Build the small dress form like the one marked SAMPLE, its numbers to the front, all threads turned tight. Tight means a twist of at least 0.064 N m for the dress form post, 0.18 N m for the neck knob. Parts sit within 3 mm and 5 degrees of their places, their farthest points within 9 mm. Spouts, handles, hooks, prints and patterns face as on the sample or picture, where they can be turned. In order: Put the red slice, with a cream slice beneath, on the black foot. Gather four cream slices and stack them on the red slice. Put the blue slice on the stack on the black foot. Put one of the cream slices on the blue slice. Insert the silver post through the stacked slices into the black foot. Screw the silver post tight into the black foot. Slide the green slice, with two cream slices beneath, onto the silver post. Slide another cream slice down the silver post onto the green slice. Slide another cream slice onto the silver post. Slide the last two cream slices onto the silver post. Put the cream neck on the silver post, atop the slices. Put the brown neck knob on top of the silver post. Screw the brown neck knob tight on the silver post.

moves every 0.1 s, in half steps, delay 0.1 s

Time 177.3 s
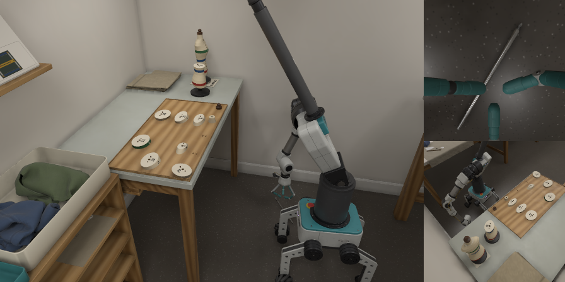C533 R611896669500600500595500530023t500482667i516509668m484509667e637738684

R504576500500500500500
R502566500
R502542500
R500520500
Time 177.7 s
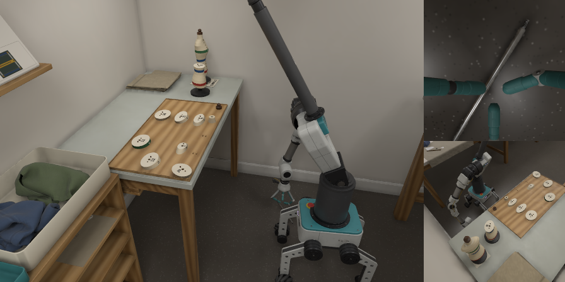C533 R611907669500600499595500530023t500482667i516509668m484509667e633747678

hold
hold
hold
hold
R502506496
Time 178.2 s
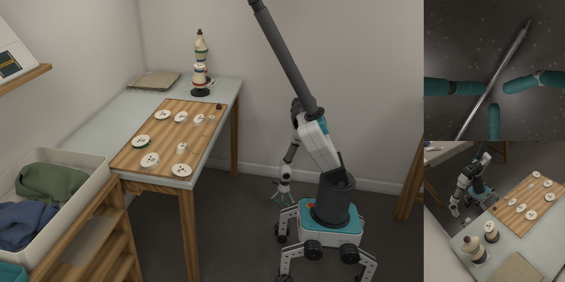C533 R611908669500600500595500530023t500482667i516509668m484509667e633748677

R502516496
R500522496
R498524498
R498522498
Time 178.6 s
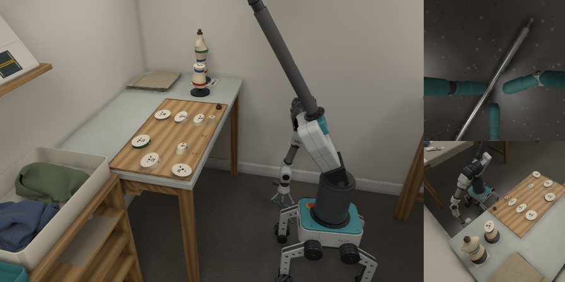C533 R611912669500600499595500530023t500482667i516509668m484509667e631752674

R502520498
R500514498
R500512498
R500508498
